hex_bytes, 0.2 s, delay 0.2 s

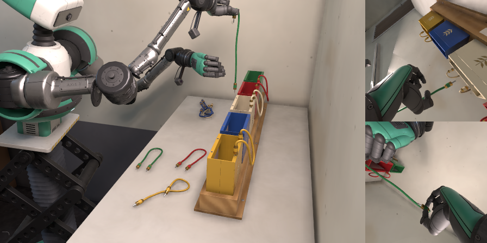R 180 155 1185, 95 18 26, -28 15 95, 0, tips 18 36 106, 19 56 108, 7 45 63, -10 43 56, -22 42 51. L 154 358 1187, 99 11 -6, 6 1 100, 10, tips 18 -29 106, 17 -65 108, 6 -44 74, -10 -40 66, -21 -39 60. Base. Camera 641, 0 42 91, 100 1 0

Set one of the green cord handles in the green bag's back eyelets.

800800800800800800FFF80080080080080080080080080080080080080080080086281584F7E47E47FEE38800800800800800800800800800800800800800800800800800800
